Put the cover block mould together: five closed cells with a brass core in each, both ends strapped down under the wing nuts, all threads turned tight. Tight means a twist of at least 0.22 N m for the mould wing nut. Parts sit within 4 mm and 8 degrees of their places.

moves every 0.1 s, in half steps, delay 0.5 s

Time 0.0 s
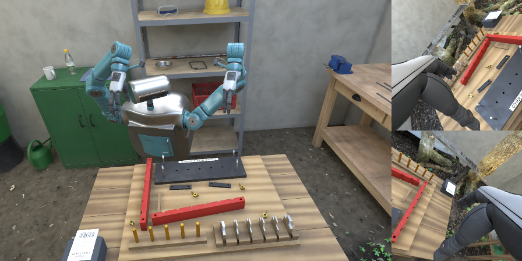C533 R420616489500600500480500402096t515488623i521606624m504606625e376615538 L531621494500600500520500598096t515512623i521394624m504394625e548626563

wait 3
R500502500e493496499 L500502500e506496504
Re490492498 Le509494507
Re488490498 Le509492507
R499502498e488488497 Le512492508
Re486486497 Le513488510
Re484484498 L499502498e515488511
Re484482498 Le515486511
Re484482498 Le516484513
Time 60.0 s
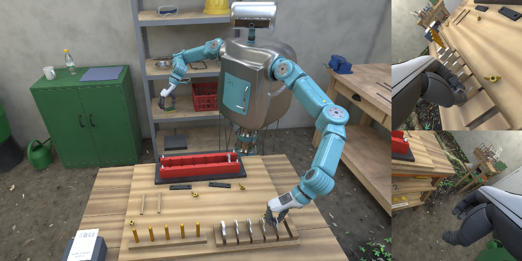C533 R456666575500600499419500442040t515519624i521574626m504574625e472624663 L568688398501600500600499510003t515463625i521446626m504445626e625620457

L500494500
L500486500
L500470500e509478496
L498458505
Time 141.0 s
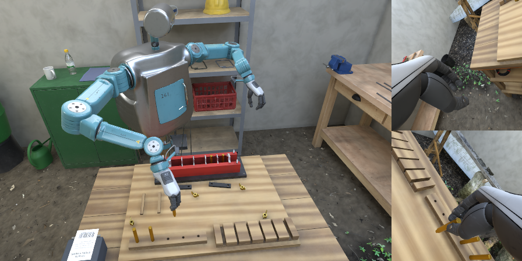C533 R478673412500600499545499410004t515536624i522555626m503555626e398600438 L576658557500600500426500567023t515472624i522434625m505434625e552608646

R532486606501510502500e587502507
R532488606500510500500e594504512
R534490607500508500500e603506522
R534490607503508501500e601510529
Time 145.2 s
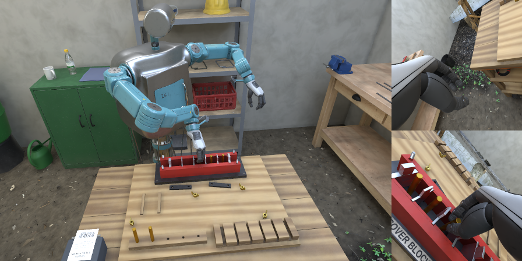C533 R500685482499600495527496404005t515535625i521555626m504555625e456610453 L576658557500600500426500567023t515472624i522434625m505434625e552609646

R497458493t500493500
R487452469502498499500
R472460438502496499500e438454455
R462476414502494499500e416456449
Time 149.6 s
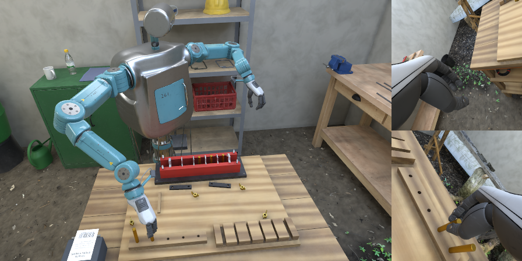C533 R457684387500600500550500414004t515536624i521555626m504556626e388601441 L576658556500600500426500567023t515472624i522434625m505434625e552608646

R531484604500508500500i500494498
R532488608501508502500e515494494
R534486607503508501500e530490489
R534486607502510499500e545494488
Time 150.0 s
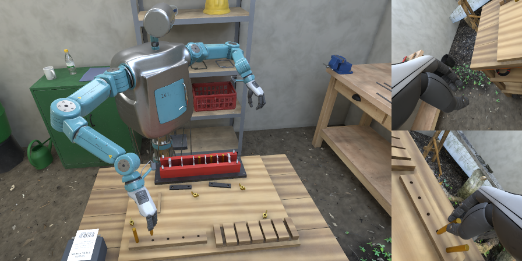C533 R459676394500600500549500413004t515536624i521553626m504555626e384599442 L576658556500600500426500567023t515472624i522434625m505434625e552608646

R534488607500510500500e555498486
R532488606500508500500e568498487
R532488606503508501500e577498487
R534488607503508501500e591498490
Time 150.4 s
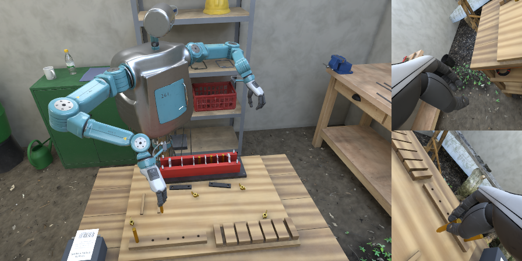C533 R465673413500600499544500410004t515536625i522554626m504556625e385599442 L576658557500600500426500567023t515472624i522434625m505434625e552608646

R534488607500508500500e604500495
R532488608500508500500e615506506
R532490606500510500500e621508514
R531494600501510502500
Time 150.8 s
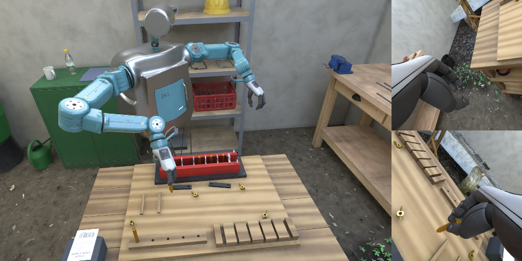C533 R473669439500600499537499407004t515536625i522553626m504556625e400598438 L576658557500600500426500567023t515472624i522434625m505434625e552609646

R528498592501508502500e611510531
R521504571e587496531
R515506546502504499500e559492527
R507504521
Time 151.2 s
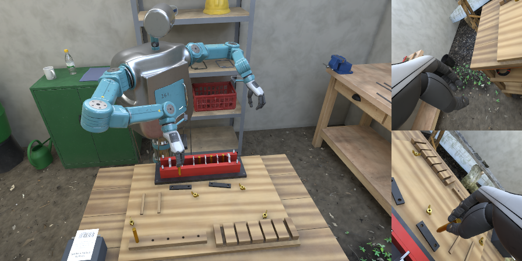C533 R479667459500600499532499405004t515536625i522553626m504556625e417598437 L576658557500600500426500567023t515472624i522434625m505434625e552609646

hold
hold
hold
R502520499498498501500
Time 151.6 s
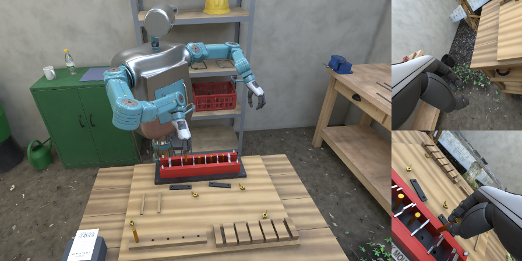C533 R485667478500600500527500404004t515536625i522553626m504556625e441600443 L576658557500600500426500567023t515472624i522434625m505434625e552609646

R502542499
R502558499498500501500
R500562500
R500550500
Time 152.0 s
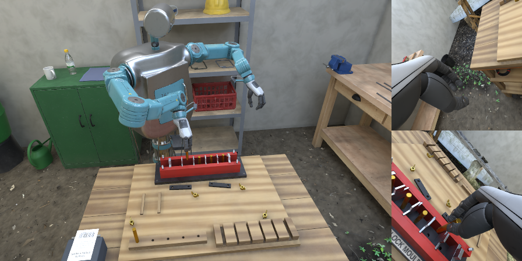C533 R486667480500600500526500403004t515536625i522553626m504556625e444599445 L576658556500600500426500567023t515472624i522434625m505434625e552609646

R500532500e504514505
R500518500
R500512500
R500508500
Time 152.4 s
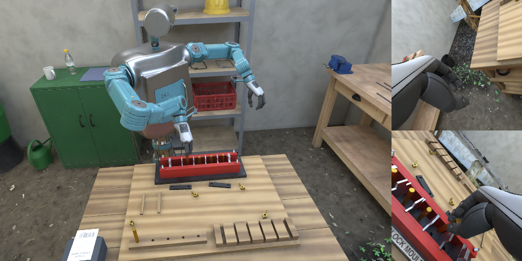C533 R486675480499600499526499404004t515536625i522553626m504556625e445604446 L576658557500600500426500567023t515472624i522434625m505434625e552609646

hold
hold
hold
R500504500
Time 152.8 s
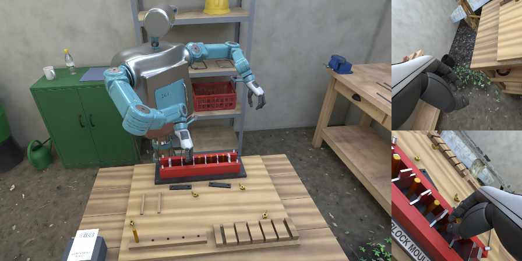C533 R486683480499600499526499404004t515536625i522553626m504556625e446609447 L576658557500600500426500567023t515472624i522434625m505434625e552608646

R500510500
R500510500
Rt502508498m500496498
hold
hold
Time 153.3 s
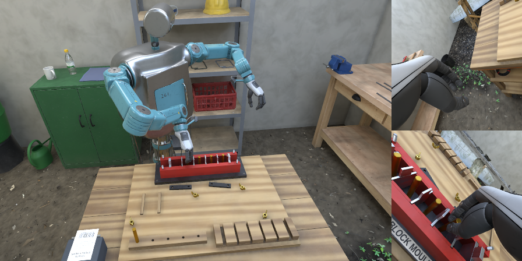C533 R486684480499600499526499404004t515536625i522553626m504556625e446609447 L576658557500600500426500567023t515472624i522434625m505434625e552608646

Rt501504499i499497499m500498499
R500500500t499500500i500501500m501500500
Rt500499500m500501500
Rt500499500i500502500m500502500
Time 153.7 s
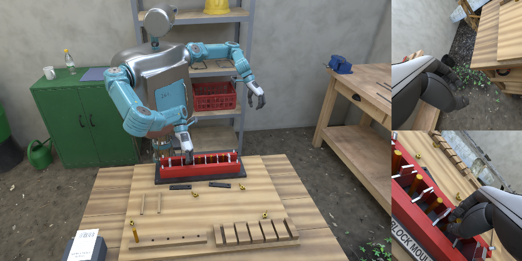C533 R487685480499600499526499404004t515536625i522553626m504556625e446610447 L576658557500600500426500567023t515472624i522434625m505434625e552608646

Rt500498500i500502500m500503500
R500496500t500497500i500503500m500503500
R500476500t500492500i500511500m500508500
R497458493t500491500i500512500m500509500
R485454465500498500500t500494500
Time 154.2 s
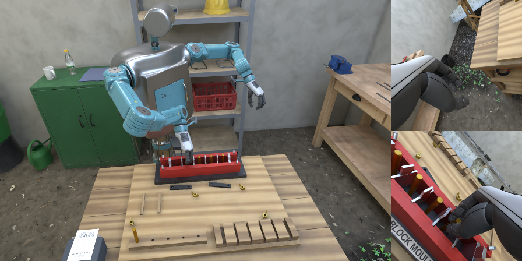C533 R487685480499600499526499404006t515535625i522555626m505557626e446610447 L576658557500600500426500567023t515472624i522434625m505434625e552608646

R471460436500494500500e428450463
R462474414500492500500i499501500e400452459
R455490404500492500500e381466465
R456496399500492500500e373476475
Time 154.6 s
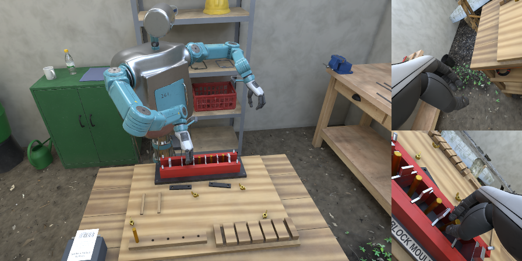C533 R486682480499600499526499404018t515529625i522562626m504563625e445608446 L576658557500600500426500567023t515472624i522434625m505434625e552608646

R455498398500492500500
R455498398500492500500e367504499
R453498398500492500500
R453496398500492500500
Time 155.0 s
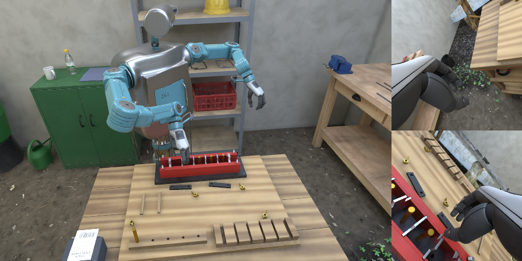C533 R480675466500600499530499405028t515525625i521568626m505568625e425599439 L576658556500600500426500567023t515472624i522434625m505434625e552609646

R456496399500492500500
R456498399500492500500
R455498398500492500500
R453498398500492500500
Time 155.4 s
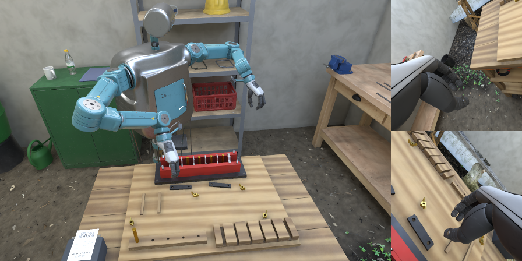C533 R472675447500600500535500406028t515525625i521568626m505568625e404598437 L576658557500600500426500567023t515472624i522434625m505434625e552608646

R453498398498492501500
R453496398497492499500
R456496399499492498500
R458498405500494500500
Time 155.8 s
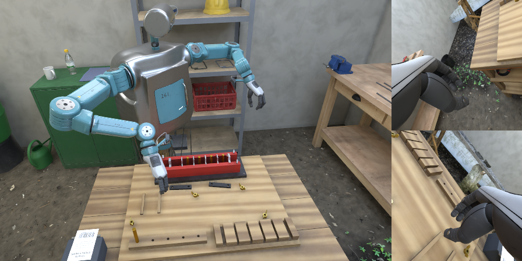C533 R462674426499600500541500409028t515525625i521568626m505568625e383598442 L576658557500600500426500567023t515472624i522434625m505434625e552609646

R462502416500494500500
R474514444
R488524472498498501500
R497518493
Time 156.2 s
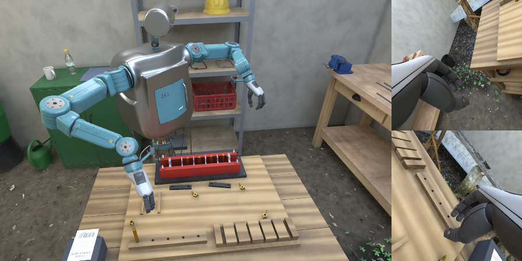C533 R450673402500600500547500412028t515525625i521568626m505568625e374600447 L576658557500600500426500567023t515472624i522434625m505434625e552609646

hold
hold
R500514500t500506500i500495500m500497500
R500530500t500508500i500493500m500495500
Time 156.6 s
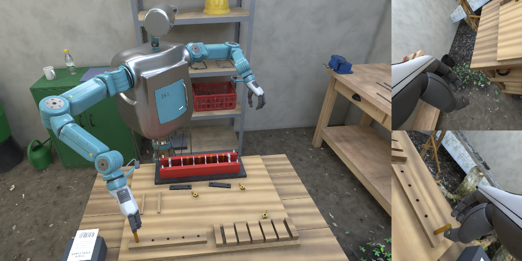C533 R443675387500600501550500413028t515525625i521568626m505568625e376600446 L576658556500600500426500567023t515472624i522434625m505434625e552609646

R500536500i500493500m500495500
R500532500t500507499i500493499m500495499
R500520500t500506499i500493499m500495499
Rt500506500i500494500m500495500
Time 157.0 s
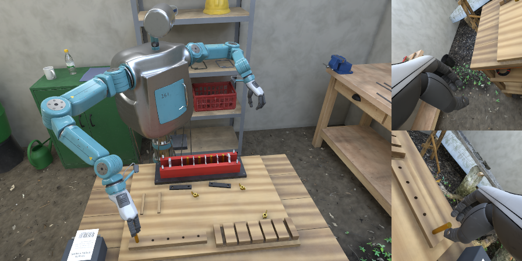C533 R443677386500600500550500413028t515525625i521568626m505568625e376600445 L576658557500600500426500567023t515472624i522434625m505434625e552609646

Rt500499500i501500500
Rt500499500i500501500m500496501
Rm500495500
Rm500495500
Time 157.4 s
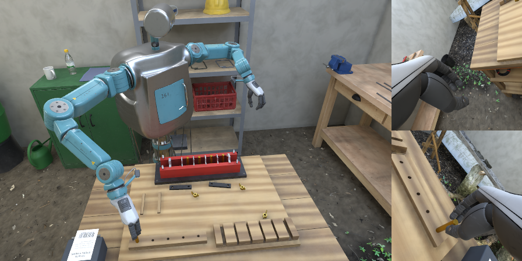C533 R443684386500600500550500413011t515534625i521559625m505562625e379602444 L576658557500600500426500567023t515472624i522434625m505434625e552609646

Rt500503499i500498499m500499499
Rt501507498i500496499m500500499
R500496500
R501486502
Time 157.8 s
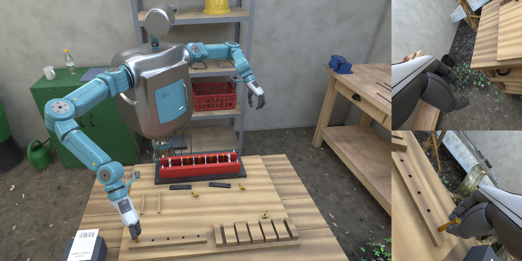C533 R443684386500600500550500413008t515534625i521558626m505557626e379602444 L576658557500600500426500567023t515472624i522434625m505434625e552609646

R502470504m500498500
R504456514500502500500i500496499
R515458546500508500500m500498499
R524468579500514500500t500506498i499494498
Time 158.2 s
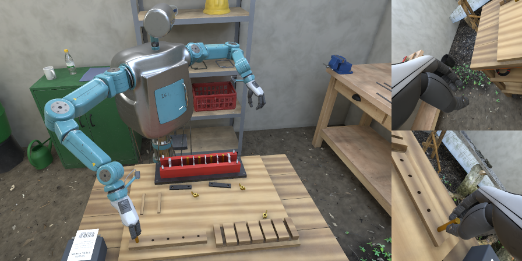C533 R443684386500600500550500413006t515535624i521557625m505555625e379602444 L576658557500600500426500567023t515472624i522434625m505434625e552609646

R530476598500518500500t500507498m500498499
R531482604500520500500t500508498
R533486605500520500500e515490489
R534488607502520499500
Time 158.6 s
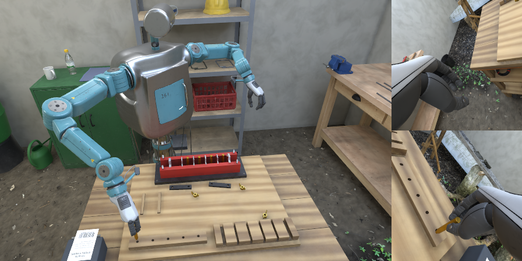C533 R444679387500600500549500413005t515536624i521558626m504555626e376601445 L576658556500600500426500567023t515472624i522434625m505434625e552609646

R534486607502520499500
R532490608503520501500
R532488608501520502500
R532488606500520500500
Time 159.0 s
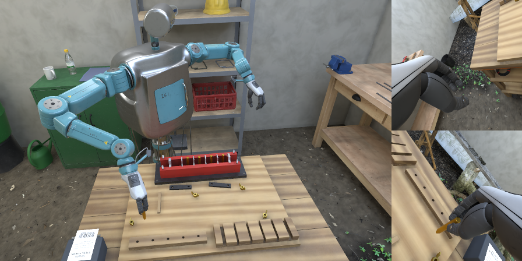C533 R450673409500600499537499407005t515536624i521557626m504554625e374600447 L576658557500600500426500567023t515472624i522434625m505434625e552609646

R532488606502520499500e609494476
R533488605503520501500
R533488605501520502500
R532490608501522502500e648512505
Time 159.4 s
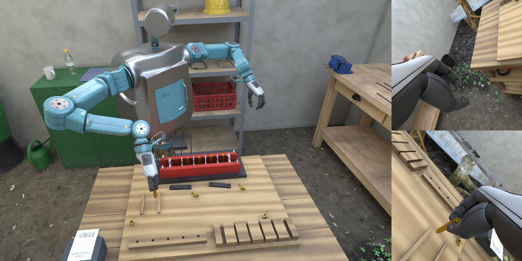C533 R457671429500600500525500403004t514536624i521557626m504555625e381599443 L576658557500600500426500567023t515472624i522434625m505434625e552609646

R531494604502520499500e651496523
R529498594502518499500e641480536
R521504569501514502500e609476537
R514506544501510502500e571480529
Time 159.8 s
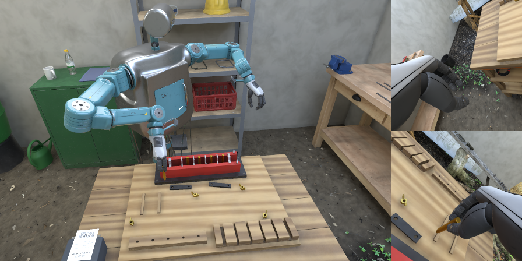C533 R464667454500600500509500400004t514536624i521557626m504555625e411599437 L576658557500600500426500567023t515472624i522434625m505434625e552609646

R507504521e536486518
hold
hold
hold
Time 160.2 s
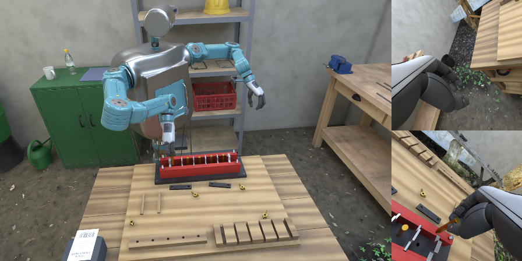C533 R470667473500600500496500400004t514537624i521557626m504555625e434598441 L576658557500600500426500567023t515472624i522434625m505434625e552609646

R499518498495500498500
R497540499488500497500
R496558502
R499562503
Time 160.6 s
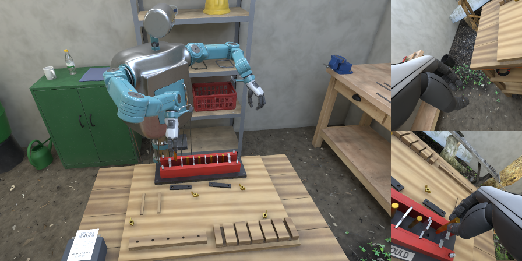C533 R472667479499600500492500400004t514537624i521557626m504555625e444595445 L576658556500600500426500567023t515472624i522434625m505434625e552609646

R500550500
R500534500
R500520500
R500514500
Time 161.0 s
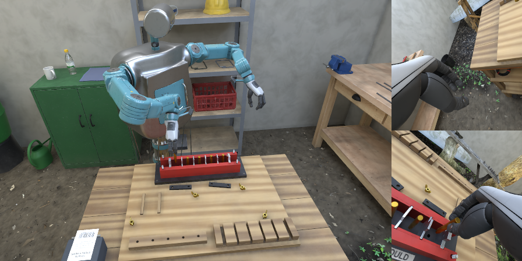C533 R472671479501600496492496400004t514537624i521557626m504555625e446598446 L576658557500600500426500567023t515472624i522434625m505434625e552609646

Rt502507498i500493497
hold
hold
R500506500e506496504
